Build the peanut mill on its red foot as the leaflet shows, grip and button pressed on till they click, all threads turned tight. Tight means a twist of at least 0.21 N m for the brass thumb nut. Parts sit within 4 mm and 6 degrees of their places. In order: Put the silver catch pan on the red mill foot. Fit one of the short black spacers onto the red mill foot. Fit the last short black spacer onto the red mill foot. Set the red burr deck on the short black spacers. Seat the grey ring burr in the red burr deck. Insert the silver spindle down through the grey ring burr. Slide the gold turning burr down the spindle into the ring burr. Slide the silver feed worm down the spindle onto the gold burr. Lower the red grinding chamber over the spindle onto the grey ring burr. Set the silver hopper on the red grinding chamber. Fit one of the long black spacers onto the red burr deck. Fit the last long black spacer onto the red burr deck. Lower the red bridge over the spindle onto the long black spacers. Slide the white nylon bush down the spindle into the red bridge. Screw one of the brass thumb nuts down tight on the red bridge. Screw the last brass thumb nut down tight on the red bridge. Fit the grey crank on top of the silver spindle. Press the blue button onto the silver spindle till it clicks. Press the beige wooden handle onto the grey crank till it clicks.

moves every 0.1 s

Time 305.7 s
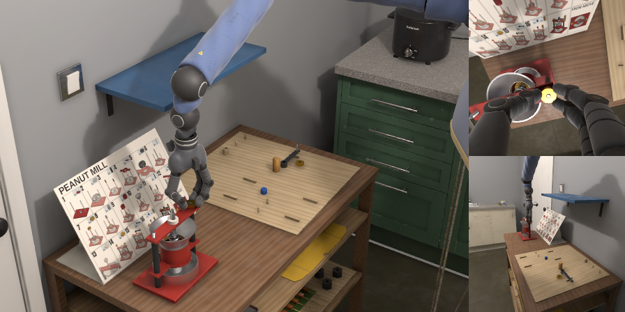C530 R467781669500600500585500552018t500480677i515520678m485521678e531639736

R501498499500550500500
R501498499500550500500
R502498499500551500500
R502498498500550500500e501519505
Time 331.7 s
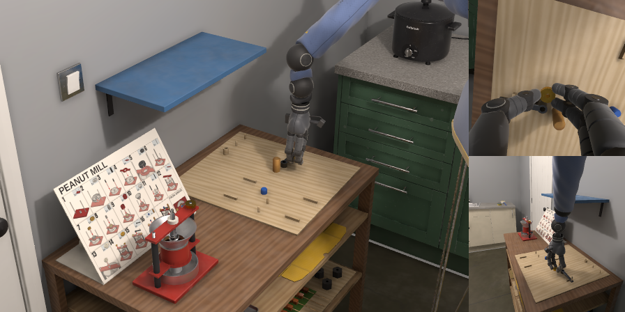C530 R551815785500600500466500406018t500478676i515518677m485519678e627661825

R482479451500466499500e467495491
R479477447500464500500e465497489
R478477445500464500500e460496486
R477477444500464500500
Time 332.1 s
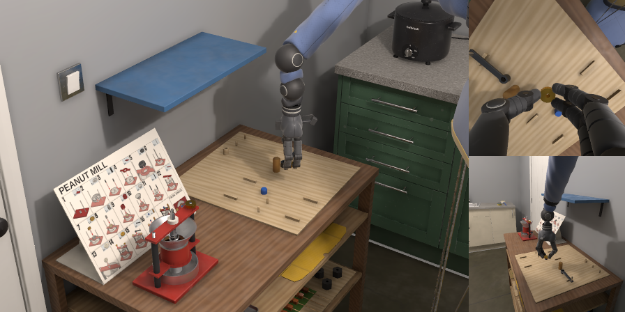C530 R542806761500600500520500402018t500478676i515518677m485519678e612659820

R476477445500464500500
R475478445500465499500
R475478445499465499500e453492476
R475478446499465500500e453490472
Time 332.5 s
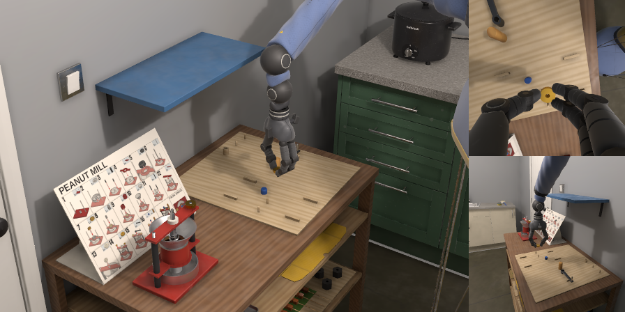C530 R530797738500600499568499427018t500478676i515518677m485519678e592656810

R473478446500466500500e453488471
R473479446500466500500e453488468
R472478447500466500500
R471477448499466500500
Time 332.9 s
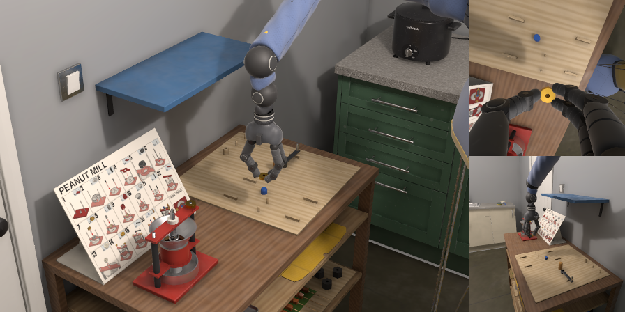C530 R518788714501600500596499471018t500478676i515518677m485519678e571650795

R470479449499466500500
R469479449500465500500e460485459
R468478449500465500500e460482454
R467478449500465500500e464483455
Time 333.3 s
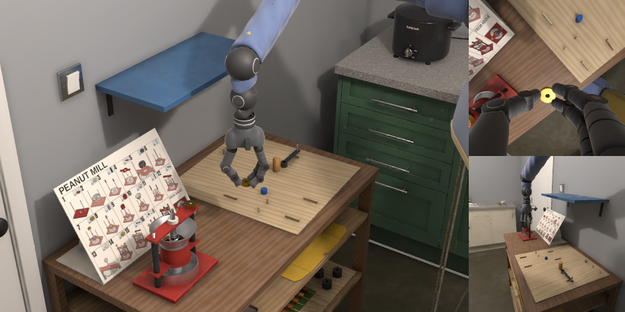C530 R504779692502600500597498525018t500478676i515518677m485519678e553643776

R466478450499465501500e468484454
R466480452499465501500
R465480454500465501500
R463479454500464501500m500489496
